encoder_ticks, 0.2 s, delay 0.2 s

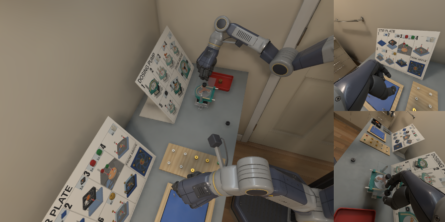R joints 25 48 -11 55 45 -98 -80, 571 -262 932, 0 0 -100, 31 95 -1, 22, tips 15 28 125, 24 65 126, 6 66 125, -10 40 66, -21 39 59. L joints 5 14 9 118 -4 -86 44, 497 284 1018, 37 -31 -88, -64 -77 0, 15, tips 15 -26 124, 15 -68 125, 6 -43 74, -10 -40 66, -21 -39 59. Torso joints 654. Base. Camera 422 451 1635, 30 -51 -81, -92 -38 -9
2327,2590,1922,2678,2565,932,1136,22,15,28,125,24,65,126,6,66,125,-10,40,66,-21,39,59,2108,2205,2145,3392,1999,1070,2549,15,15,-26,124,15,-68,125,6,-43,74,-10,-40,66,-21,-39,59,654,0,0,2048

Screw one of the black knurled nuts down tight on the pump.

2264,2802,1834,2300,2602,827,682,22,15,28,125,24,65,126,6,65,125,-10,40,66,-21,40,59,2109,2204,2145,3393,1999,1070,2548,15,15,-25,124,15,-67,125,6,-43,74,-10,-40,66,-22,-39,59,654,0,0,2048
